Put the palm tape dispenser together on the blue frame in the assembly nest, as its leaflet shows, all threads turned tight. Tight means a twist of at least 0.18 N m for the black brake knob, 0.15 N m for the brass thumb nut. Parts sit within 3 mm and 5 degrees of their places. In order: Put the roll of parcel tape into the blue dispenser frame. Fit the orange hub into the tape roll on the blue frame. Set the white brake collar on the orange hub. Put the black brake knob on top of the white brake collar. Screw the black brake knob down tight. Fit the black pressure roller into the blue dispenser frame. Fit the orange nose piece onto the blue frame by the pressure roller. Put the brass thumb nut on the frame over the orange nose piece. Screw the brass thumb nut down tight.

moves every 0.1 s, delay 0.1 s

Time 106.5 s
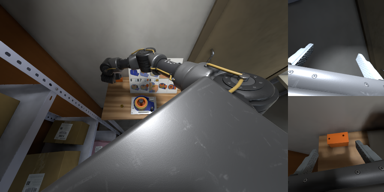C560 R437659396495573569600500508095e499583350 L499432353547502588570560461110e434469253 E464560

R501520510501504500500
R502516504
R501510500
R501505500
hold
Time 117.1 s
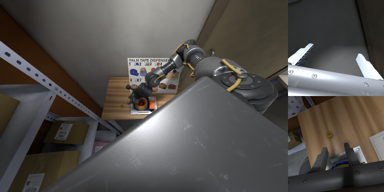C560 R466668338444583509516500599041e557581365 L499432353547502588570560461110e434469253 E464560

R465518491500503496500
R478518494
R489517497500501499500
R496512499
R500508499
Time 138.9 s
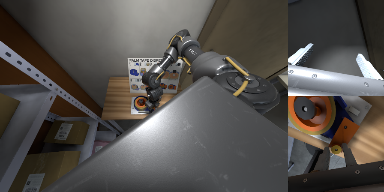C560 R514669324500600500561500580032e546571368 L499432353547502588570560461110e434469254 E464560

R500500500500438500500
R499500500500438500500e496498500
R500500500500438500500
R500499500500437500500
R500499500500437500500
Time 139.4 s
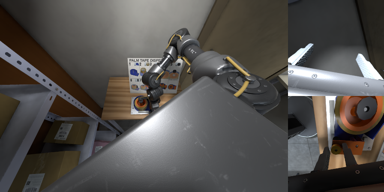C560 R514669324500600500466500594032e545571369 L499432353547502588570560461110e434469253 E464560

R500500500500437500500e499499500
R500500500500438500500
R500500500500438500500
R500500499500438500500e499498501
R500500499500453500500
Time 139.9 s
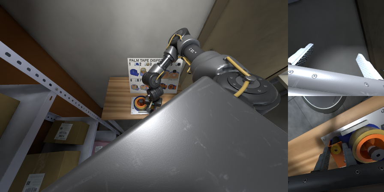C560 R514669324500600500401500511032e546571369 L499432353547502588570560461110e434469253 E464560

R500500500500477500500
R500500500
hold
hold
R500500500500500500468
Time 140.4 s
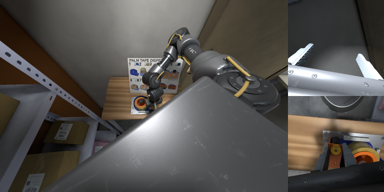C560 R514669324500600500405500469032e545570369 L499432353547502588570560461110e434469253 E464560

hold
hold
hold
R500499500500506500500
R500499500500527500500
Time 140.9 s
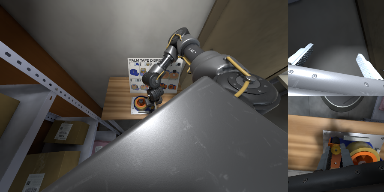C560 R514669324500600500405500469024e545570369 L499432353547502588570560461110e434469253 E464560

R500500500500549500500
R500500500500560500500e500500500
R500500500500563500500
R500500500500563500500
R500500500500563500500e500500500
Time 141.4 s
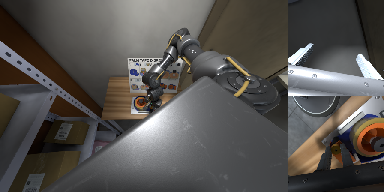C560 R514669324500600500424500565024e546571369 L499432353547502588570560461110e434469254 E464560

R500500499500562500500
R500500499500563500500
R500500499500562500500
R500500499500562500500e500500500
R500500499500563500500
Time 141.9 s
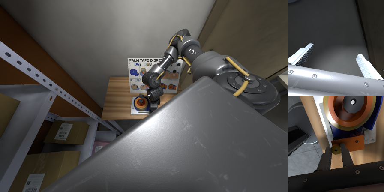C560 R514669324500600500524500597024e546571368 L499432353547502588570560461110e434469253 E464560

R500500499500563500500
R500500499500563500500
R500500499500562500500e500500501
R500500499500562500500
R500500499500562500500
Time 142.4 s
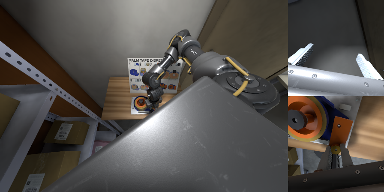C560 R514669324500600500598500520022e547572368 L499432353547502588570560461110e434469253 E464560

R500500499500562500500
R500500499500562500500e501501500
R500500499500562500500
R500500500500562500500
R500500500500562500500e502500501
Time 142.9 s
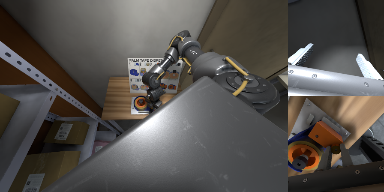C560 R514669324500600500570500428022e547573368 L499432353547502588570560461110e434469253 E464560

R500500499500563500500
R500500499500563500500
R500500499500562500500e501500501
R500500499500562500500
R500500499500557500510
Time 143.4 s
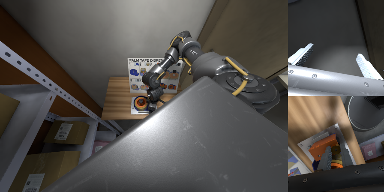C560 R514669324500600500457500410022e548573368 L499432353547502588570560461110e434469253 E464560

R500500499500536500500
hold
hold
R499500501500494500500
R500500501500473500500
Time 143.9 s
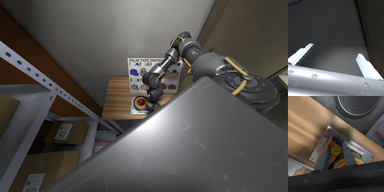C560 R514669324500600500431500427032e548574368 L499432353547502588570560461110e434469254 E464560

R500499500500451500500e500497502
R500499499500440500500
R500500500500438500500e498497501
R500500500500437500500
R500500500500437500500
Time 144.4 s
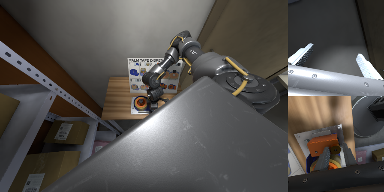C560 R514669324500600500525500403032e548573368 L499432353547502588570560461110e434469254 E464560

R500500500500437500500e499498501
R500500500500437500500
R500499500500438500500
R500500499500438500500e498498501
R500500499500438500500
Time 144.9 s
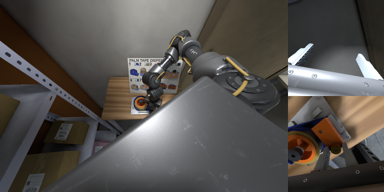C560 R514669324500600500598500480032e547572368 L499432353547502588570560461110e434469254 E464560

R499500500500438500500
R500500500500438500500
R500500500500437500500e499498501
R500499500500437500500
R500499500500438500500
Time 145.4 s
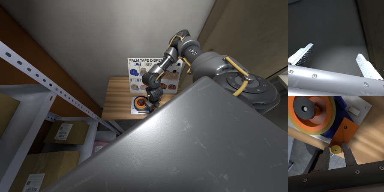C560 R514669324501600500569500573032e546572368 L499433353547502588570560461110e433469254 E464560

R500500500500438500500e499498501
R500500500500438500500
R500500500500438500500
R500500500500437500500e499498501
R500500500500438500500
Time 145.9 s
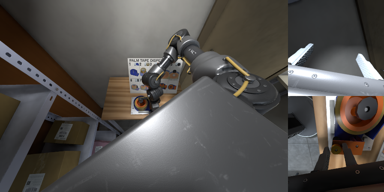C560 R514669324500600500466500594032e546571368 L499432353547502588570560461110e434469254 E464560

R500499500500437500500
R500499499500438500500
R500500500500438500500e501498501
R500500500500438500500
R500500500500444500500
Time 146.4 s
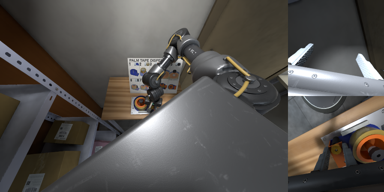C560 R514669324500600501400500499032e545570369 L499432353547502588570560461110e434469254 E464560

R500500500500465500500
R500500500500486500500
hold
hold
R500500500500500500468
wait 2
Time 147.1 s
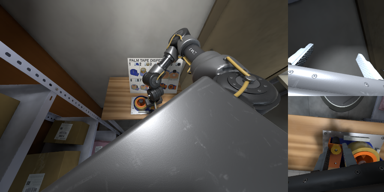C560 R514669324499600500405500468032e546571369 L499432353547502588570560461110e434469254 E464560

hold
R500500499500506500500
R500500499500528500500e496498500
R500500500500549500500
R499500500500560500500
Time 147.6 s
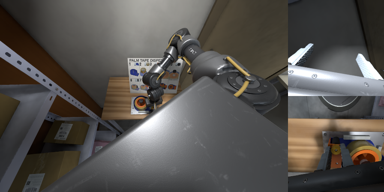C560 R514669324500600500400500494023e545570369 L499432353547502588570560461110e433469254 E464560

R500500500500562500500
R500500500500562500500e500500501
R500500500500562500500
R500500500500562500500
R501500500500562500500e502500501
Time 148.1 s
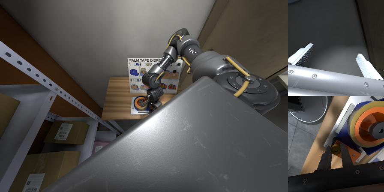C560 R514669324500600501450500586022e546571368 L499432353547502588570560461110e434469254 E464560

R501500500500562500500
R501500499500563500500
R500500499500562500500
R500500499500562500500e501500501
R500500499500562501500
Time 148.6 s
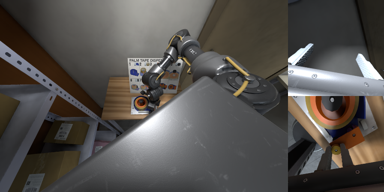C560 R514669324501600500555500583022e546572368 L499432353547502588570560461110e434469253 E464560

R500500498500562500500
R500500498500562500500e500501500
R500500498499562500500
R499500498499562500500
R499500498500563500500
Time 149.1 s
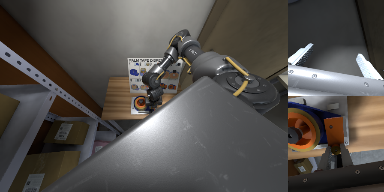C560 R514669324500600500600500499022e547572368 L499432353547502588570560461110e434469253 E464560

R499500498500562500500e500501500
R499500498500563501500
R499500499499562501500
R498500499499562500500e501500500
R498500499500563500500
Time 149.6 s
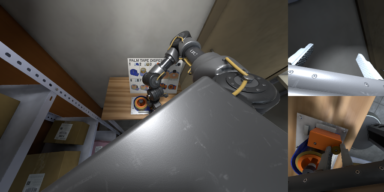C560 R514670324500600500532500405022e549573368 L499432353547502588570560461110e434469253 E464560

R499500499500563500500
R499500499500562500500e501502500
R499500500500556500510
R499500500500535500500
R500500500500514500500
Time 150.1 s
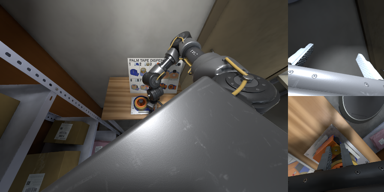C560 R514669324500600500434500425032e549574368 L499432353547502588570560461110e434469254 E464560

hold
R500500500500494500500
R500500500500473500500
R500500500500452500500e498497501
R500500500500442500500
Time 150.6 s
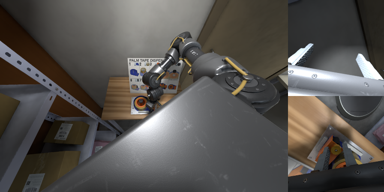C560 R514670324500600500442500418032e549574368 L499432353547502588570560461110e434469254 E464560

R500499500500439500500
R500500499500440500500e498499500
R500500499500439500500
R500500500500438500500
R500499500500439500500e499498501
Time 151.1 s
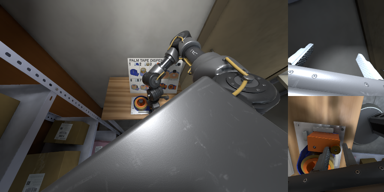C560 R514670324500600500552500415032e548573368 L499432353547502588570560461110e434469254 E464560

R500500500500439500500
R500500500500439500500e497497501
R500500500500440500500
R500499500500439500500
R500500499500438500500e497498501
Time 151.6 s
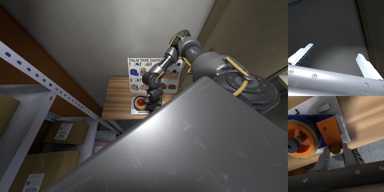C560 R514669324501600500600499506032e547572368 L499432353547502588570560461110e434469254 E464560

R500500499500439501500
R500500500500440501500
R500500500500440500500
R500500500500439500500e497498500
R500499500500439500500
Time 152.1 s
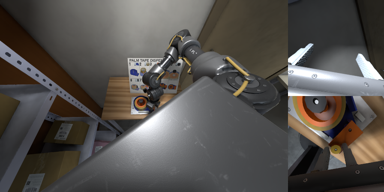C560 R514669324500600500541500591032e546572368 L499432353547502588570560461110e434469254 E464560

R500499500500439500500
R500500500500439500500e498498500
R500500500500439500500
R500500500500445500500
R500500500500467500500
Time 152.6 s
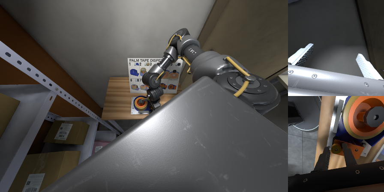C560 R514669324500600500438500578032e546571369 L499432353547502588570560461110e434469254 E464560

R500500500500488500500
hold
hold
R500500500500500500468
hold
hold
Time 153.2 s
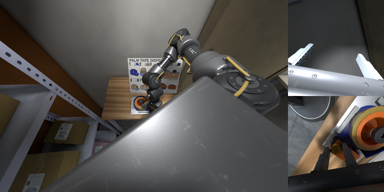C560 R514669324500600500423500564030e546571369 L499432353547502588570560461110e434469254 E464560

hold
R500499499
hold
R500500499500505500500
R500500499500526500500
R500500499500546500500e500499501
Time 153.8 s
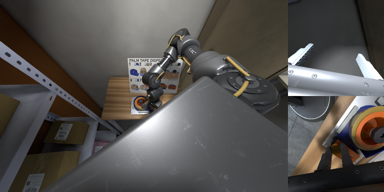C560 R514669324500600500428500569022e546571368 L499432353547502588570560461110e434469253 E464560

R500500499500557500500
R500500499500558500500
R500500499500559500500
R500500499500558500500e500500500
R500500499500558500500
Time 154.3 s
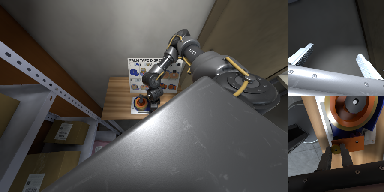C560 R514670324500600500520500598022e546572368 L499432353547502588570560461110e434469253 E464560

R500500500500558500500
R500500500500558500500
R500500500500558500500e500500500
R500500500500559500500
R500500500500559500500
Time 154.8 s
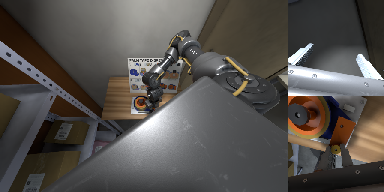C560 R514670324500600500595500532022e547572368 L499432353547502588570560461110e434469254 E464560

R500500500500559500500
R500500500500556500500e500500500
R500500500500546500500
R500500500500535500500
R500500500500531500500
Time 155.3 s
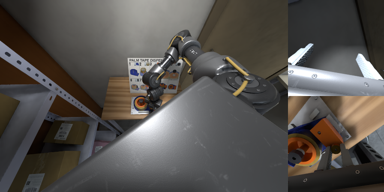C560 R514669324500600500583500444022e548573368 L499432353547502588570560461110e434469254 E464560

R500500500500530500500
R500500499500529500500
R500500499500527500500
R500500500500517500500
hold
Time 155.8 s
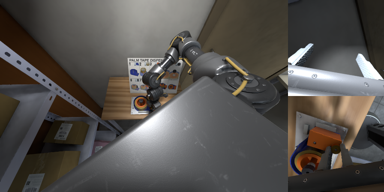C560 R514669324500600500546500411022e548573368 L499432353547502588570560461110e434469253 E464560

hold
hold
R500500500500502500500
R500500500500508500500
R500500500500515500500e499498500
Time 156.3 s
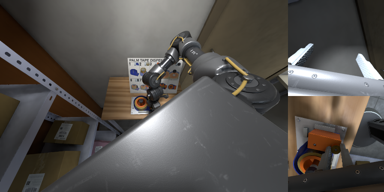C560 R514669324500600500540500408022e548573368 L499432353547502588570560461110e434469254 E464560

R500500500500519500500
R500500500500519500500
R500500500500513500500
hold
hold
